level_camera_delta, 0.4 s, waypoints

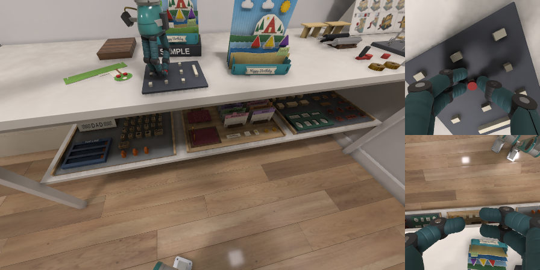R 307 -57 167, 0 100 0, -98 0 -18, 17, tips 0 -18 129, 12 16 131, -12 16 131. L -124 191 433, 0 100 0, 32 0 95, 12, tips 0 14 146, 12 -15 147, -12 -15 146. Base. Head 18 50. Camera 218, 0 77 64, 100 0 0

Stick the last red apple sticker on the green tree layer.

R500500500t500501501i500500500m500500500 L500500500500500500494t500499499i500508500m500501500 B500500500
